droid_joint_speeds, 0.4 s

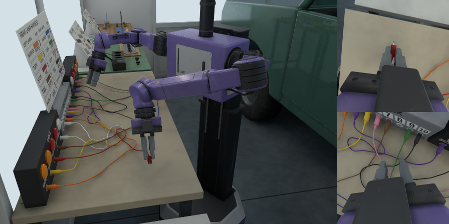R joints 102 110 86 136 -72 -90 53, 398 -410 119, 42 0 -91, -1 -100 0, 30. L joints 108 32 66 99 -68 -109 157, 555 192 80, 28 41 -87, 83 -56 0, 12. Torso joints 712. Base. Camera 1032 766 626, -62 -63 -46, -71 70 0

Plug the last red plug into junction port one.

[0.00, 0.00, 0.00, 0.00, 0.00, 0.00, 0.00, 0.69, 0.06, 0.05, 0.06, 0.16, -0.04, 0.04, -0.19, 1.00, 0.000, 0.000, 0.000, 0.000]
